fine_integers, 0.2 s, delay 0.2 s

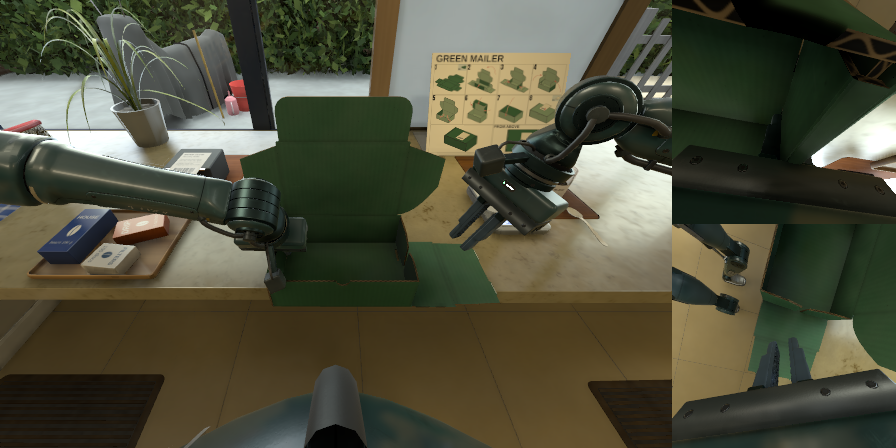R 408 -201 1043, 5 33 -94, 86 46 21, 14. L 476 106 943, 48 1 -88, 1 100 2, 9. Base. Head 0 42. Camera 111 0 1336, 75 0 -67, 0 -100 0
40784,-20091,104319,-14944,-25821,-4728,1434,47561,10591,94294,219,26435,230,908,0,0,0,-7,7314

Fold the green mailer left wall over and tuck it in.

38295,-26892,101689,-9161,-27940,-8055,923,47741,10743,93283,335,26251,648,0,8,8,1,-9,7314
